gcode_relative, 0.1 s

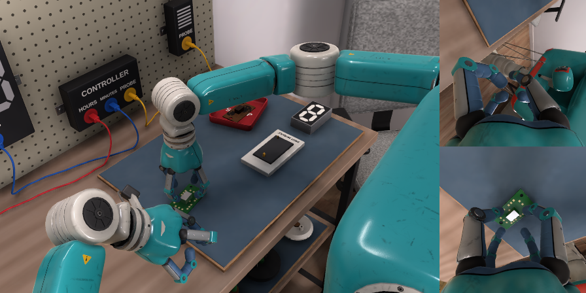R 502 23 50, 0 1 -100, -100 -8 0, 44, tips 0 -28 123, 30 0 123, 0 30 123, -29 0 124. L 341 160 137, -32 -67 -67, 44 -73 52, 6, tips 0 0 123, 20 0 91, 0 -19 91, -20 0 91. Base. Camera 44 481 696, 48 -60 -64, -80 -60 -3

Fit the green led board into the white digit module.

T1 G91 G1 X-0.3 Y-0.1 Z-4.9 A0.0 B0.0 C0.0 S34.3
T1 M100 (thumb) 0.0 1.5 0.0
T1 M100 (index) -1.3 0.0 0.0
T1 M100 (middle) 0.0 -1.2 0.0
T1 M100 (ring) 1.5 0.0 0.0
